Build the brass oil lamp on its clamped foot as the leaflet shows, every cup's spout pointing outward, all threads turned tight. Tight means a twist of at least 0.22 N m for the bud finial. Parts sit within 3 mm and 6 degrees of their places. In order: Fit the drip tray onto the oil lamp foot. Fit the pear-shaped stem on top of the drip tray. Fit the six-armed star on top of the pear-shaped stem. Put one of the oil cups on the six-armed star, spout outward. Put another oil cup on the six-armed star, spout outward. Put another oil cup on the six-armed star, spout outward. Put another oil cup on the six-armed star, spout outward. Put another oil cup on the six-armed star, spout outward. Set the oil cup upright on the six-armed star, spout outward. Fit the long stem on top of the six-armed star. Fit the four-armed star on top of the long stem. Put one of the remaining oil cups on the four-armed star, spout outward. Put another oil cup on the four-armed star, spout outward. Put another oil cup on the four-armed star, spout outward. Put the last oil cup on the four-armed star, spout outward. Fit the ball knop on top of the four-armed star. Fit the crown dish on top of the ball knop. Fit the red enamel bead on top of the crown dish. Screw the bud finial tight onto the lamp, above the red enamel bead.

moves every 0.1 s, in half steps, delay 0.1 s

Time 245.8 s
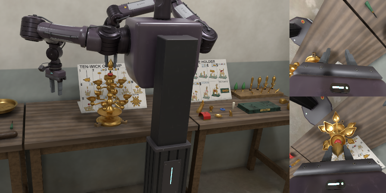C520 R462604648500600500401500517035e537514652 L394639628500600500419500558048e395544559

R506506499
R504506498
R504508498
R504510498
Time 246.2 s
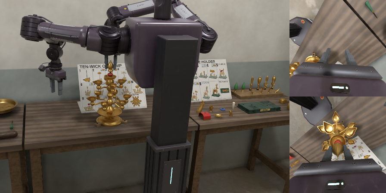C520 R463606648499600500401499517035e536515652 L394639628500600499419500558048e395544559

R504506498
hold
hold
R506500499500548500500
R506500499500598500500
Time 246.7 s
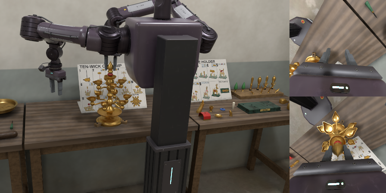C520 R462607648499600500401499517035e536516652 L394639628500600500419500558048e395544559

R506500499499616502500e495516506
R506500499499618502500e497500498
R506500499500618500500e495500496
R506500499500616500500e494504498
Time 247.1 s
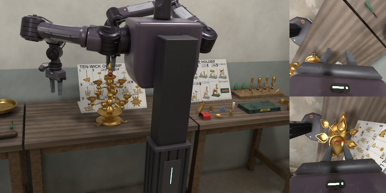C520 R462607648499600500444499583035e536518654 L394639628500600499419500558048e395544559

R506500499499616502500e494502498
R506500499499616502500e495500496
R506500499497616500500e494504498
R506500499497616500500e494506498
